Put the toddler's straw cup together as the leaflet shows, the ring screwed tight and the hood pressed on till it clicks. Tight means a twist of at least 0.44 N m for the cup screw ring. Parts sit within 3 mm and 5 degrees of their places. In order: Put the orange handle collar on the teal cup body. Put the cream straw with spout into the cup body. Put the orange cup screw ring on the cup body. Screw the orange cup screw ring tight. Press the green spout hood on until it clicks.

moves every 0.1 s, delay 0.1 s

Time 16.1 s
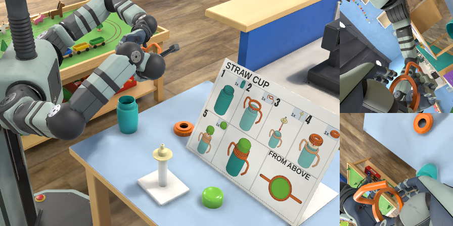C535 R474659555465488593506599515063t512502605i518578606m504578605r490574602e433659475 L472659556536514408590522538080t513508604i518416606m503414605r490413602e443657671

Rt501512501m500496500 Li500500499m500505500r500505500
Lt500503499m500505500r500505500
Li500497498m500505500r500505500
Lt500502500i500493498m500505500r500505500
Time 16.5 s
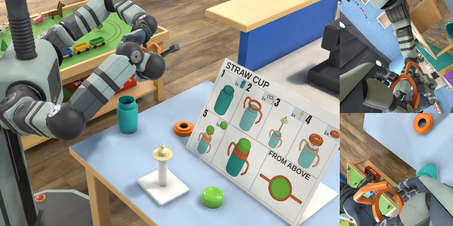C535 R474659555465488593506599515063t512502605i518578606m503578605r490574602e433659475 L472659556536514408590522538074t513507604i517421607m503420605r490420602e443657671

Li500492498m500505500r500505500
Lm500505500r500505500
Rt502512500 Lm500505500r500505500
Lt500495501i501500500m500501500r500498500
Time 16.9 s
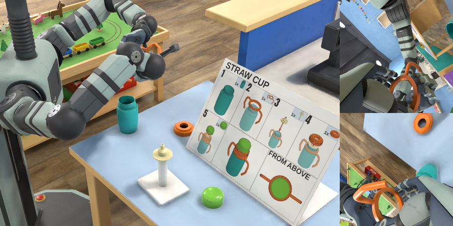C535 R474659555465488593506599515063t512502605i518578606m503578605r490574602e433659475 L472659556536514408590522538076t513508604i517414605m503425605r490426602e443657671

Lt500489502i500504501m500501500
Lt500483503i500508502m500503500
Lt500483502i500508502m500505499
Li500507501m500508499
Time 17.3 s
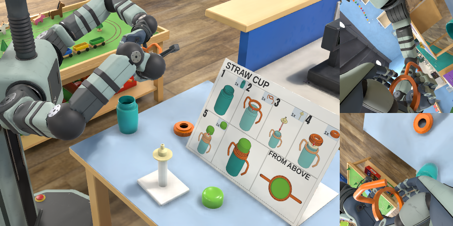C535 R474659555465488593506599515063t513502605i518579606m503578605r490574602e433659475 L472659556536514408590522538067t513502606i518419607m503424605r490424602e443657671

Lt500487501m500509499r500501500
Rt501511500r500498500 Lm501510499
hold
Lt501487501
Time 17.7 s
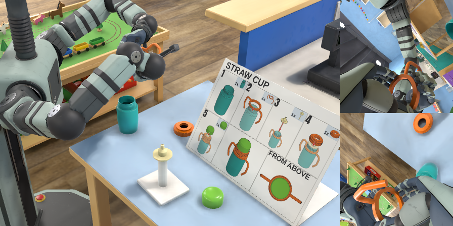C535 R474659555465488593506599515064t512502605i518578605m503578605r489573602e433659475 L472659556536514408590522538064t513501605i518424607m503425605r490425602e443657671

Rt500509500i500495500m501497500r500499500 Lm500510499
Rt500503500i500498500m500499500r500499500
Rt501500500i500501500m500501500r500501500
Rt501500500
Rt500499500i500501500m500501500r500502500
Ri500501500m500501500
Rt500497500i500503500m500503500r500504500
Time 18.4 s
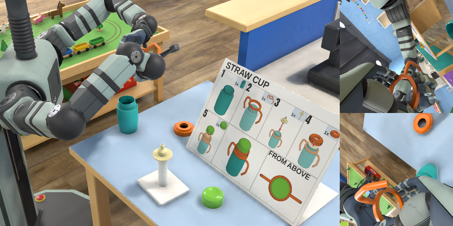C535 R474659555465488593506599515067t513500604i518580605m503580605r489575602e433659475 L472659556536514408590522538064t513501606i518423607m503425605r490425602e443657671

Rt500493500i500505500m500507500r501510500
Rt500492499i500506499m500507500r501510500
Rt500495499r500508500 Lt498487501i499502501m501510499r500501500
Rr500505500
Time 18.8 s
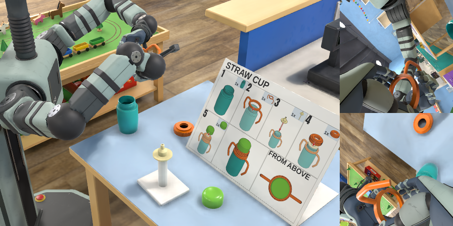C535 R474659555465488593506599515080t512493604i518586605m503587605r490585602e433659475 L472659556536514408590522538064t514500606i518423607m503425605r490425602e443657671

Rt500499500i500501500
Rr500501500
hold
hold
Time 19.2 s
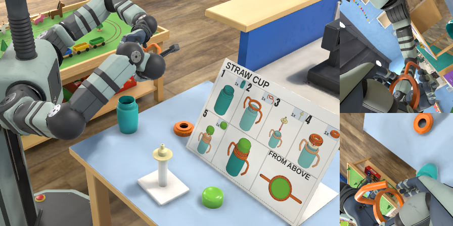C535 R474659555465488593506599515080t512491604i518588605m503588605r490588602e433659475 L472659556536514408590522538064t513500606i517422607m503424605r490425602e443657671

hold
R499500498 L498499502
R503501488 L495498509
R508503476e490484501 L492498516
R512504466 L491497521
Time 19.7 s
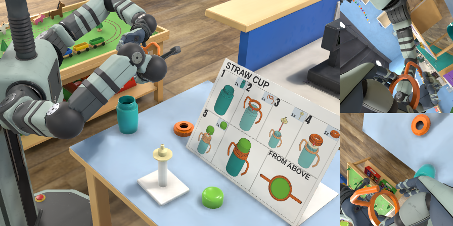C535 R476660549465488593506599515080t512492604i518588605m503588605r490588602e431656475 L470658560536514408590522538064t513500606i517422607m503424605r490425602e441657674

R513504462499500499500 L491497521
R513503465497499496500 L492497519500497503500
R511502471494496493500 L493497517501494506500e486505518
R507500477491494489500 L495496516501491509500
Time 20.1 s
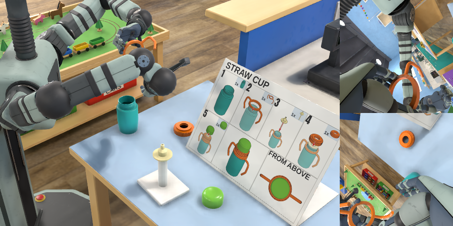C535 R482662534462493592511599511080t512492604i518588605m503588605r490588602e427642482 L467657568539517410587525542064t513500606i517422607m503424605r490425602e434659682

R505499482489493487500 L497497514501489512500
R505499484489493487500 L500497512502487513500t498488501i500504500
R505499485489493487500 L505496510502486513500
R505499485488493487500 L509496506501487513500
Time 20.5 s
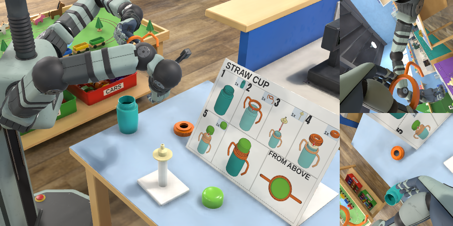C535 R484662527453516587529596498080t512492604i518588605m503588605r490588602e425633491 L469656573552527419572539558064t512501605i517424607m503424605r490426602e427658687

R505498485488492487500 L511497502501487513500
R505498485489492487500 L512497498502487513500
R504499485489493486500 L512497495502486513500
R504498484489493486500 L511497491502486513500
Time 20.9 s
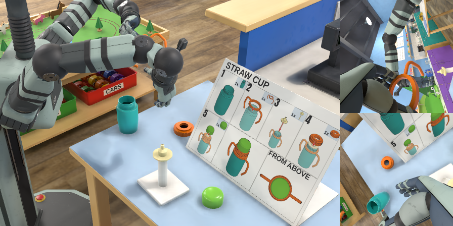C535 R487662520450540576549586487080t512492604i518588605m503588605r490588602e423629497 L475656573560540431549550571064t512501605i517424607m503424605r490426602e426654687

R503498485489492487500 L508498489502487513500
R504498486489492486500 L506499488501486513500
R504498486489493486500 L503500486501486513500
R503498486488493487500 L500500485502487513500
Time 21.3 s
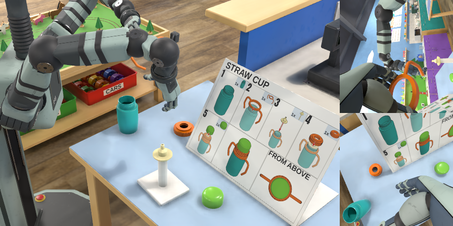C535 R489662513452562562567572481080t512492604i518588605m503588605r490588602e420625501 L478656569563554445523555580064t512501605i517424607m503424605r490426602e426647681

R502498487489493488500 L497500485502487513500t500488501i500502501
R502498490491494490500 L495501486501486513500
R501499493494496492500 L493503486501486513500
R500499497497498496500 L492503487502486513500
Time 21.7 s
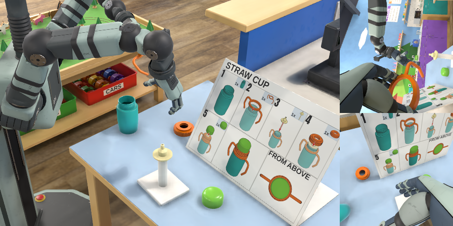C535 R491662508457576549578558478080t512492604i518588605m503588605r490588602e417623503 L477658563561567459496555583064t512501605i518423608m503424605r490426602e425636671

L491503487502487513500
R499500500 L490503488501487513500
L490504490501486514500
L489504491502486514500e493484472
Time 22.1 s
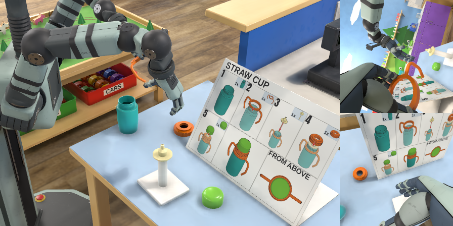C535 R491662507458576549579557478080t512492604i518588605m503588605r490588602e417623504 L473660558553580473468549581064t512501605i518423608m503425605r490426602e420626659

L489505491502487513500e493487473
L489506492501487513500e492488473
L489506493501486513500
L490507493502486513500t501488501
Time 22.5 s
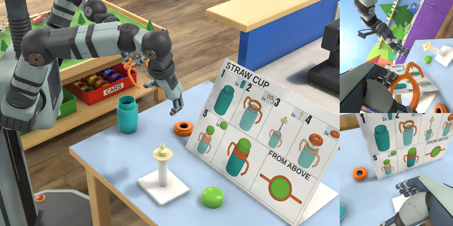C535 R491662507458576549579557478080t512492604i518588605m503588605r490588602e417623504 L468663555541590484443538573064t512501605i518423608m503425605r490426602e417621648

L490508493502487513500
L491509495502487513500e501497476
L492509496501486513500e508501477
L493511497501486514500e508502478
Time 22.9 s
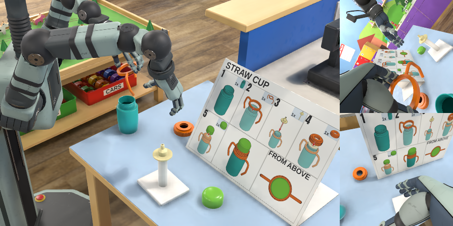C535 R491662507458576549579557478080t512492604i518588605m503588605r490588602e417623504 L464667552524597494423523560064t513501605i518423608m503425605r490426602e417619637

L494512497502487513500e505501479
L495511498502489512500e503501481
L497510499501490510500
L499509500501491509500
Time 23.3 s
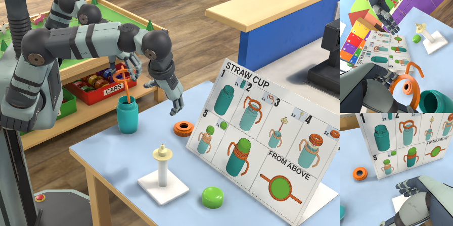C535 R491663507458576549579558478080t512492604i518588605m503588605r490588602e417623504 L462672551507600499411507545064t513501605i518423608m503425605r490426602e418620629

L499508501501492508500
L499504501
L499501501500498501500
L498499501
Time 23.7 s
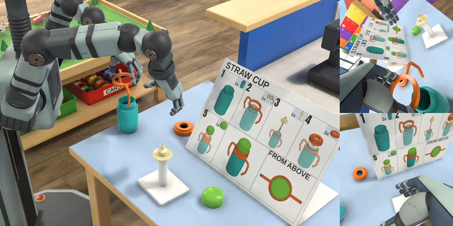C535 R491663507458576549579558478080t512492604i518588605m503588605r490588602e417623504 L462675551500600500408500538064t513501605i518423608m503425605r490426602e419620626

hold
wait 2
R499500502
R499500503
hold
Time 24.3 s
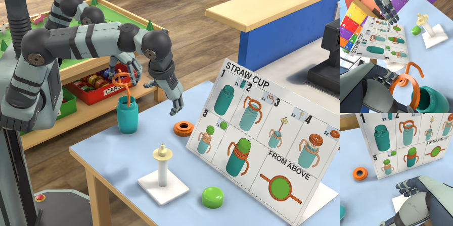C535 R491663507458576549579558478080t512492604i518588605m503588605r490588602e417623504 L462675551500600500408500538064t513501605i518423608m503425605r490426602e419620626

hold
hold
L501510502498501499500
L503521502496501498500
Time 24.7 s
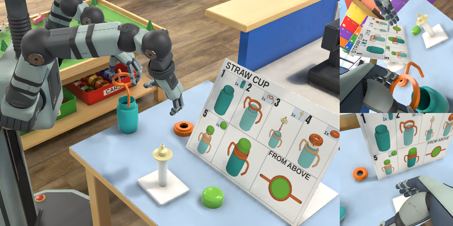C535 R491663508458576549579557478080t512492604i518588605m503588605r490588602e417623504 L462676551500600499408501539064t513501605i518423608m503425605r490426602e420620627

L503528502496500498500
L501530502497500499500
L499527501
L499519501
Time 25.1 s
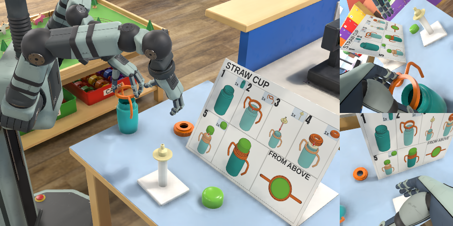C535 R491663508458576549579558478080t512492604i518588605m503588605r490588602e417623504 L463689551502600495408504539064t513501605i518423608m503425605r490426602e425623628

L499510501t499488501
hold
hold
hold
hold
